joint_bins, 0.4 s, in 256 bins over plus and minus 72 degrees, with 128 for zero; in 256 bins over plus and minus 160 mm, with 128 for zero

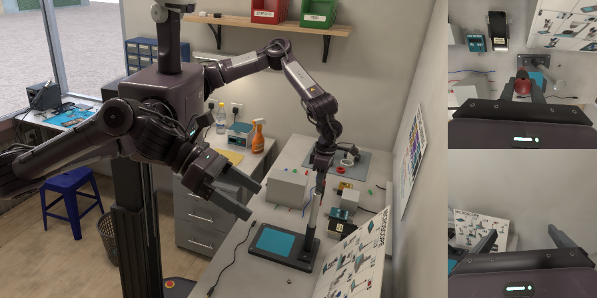R joints 102 129 -62 141 -57 3 -79, 399 -443 526, 90 -6 -42, 2 -98 19, 110. L joints 114 19 -127 86 -59 25 -34, 552 94 253, 3 -7 -100, -20 -98 6, 31. Torso joints 829. Base. Camera 485 -969 904, -22 86 -46, 96 27 3

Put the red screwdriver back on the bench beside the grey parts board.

128 128 127 127 128 128 127 255 137 163 131 150 119 108 138 50 128 128 128 128
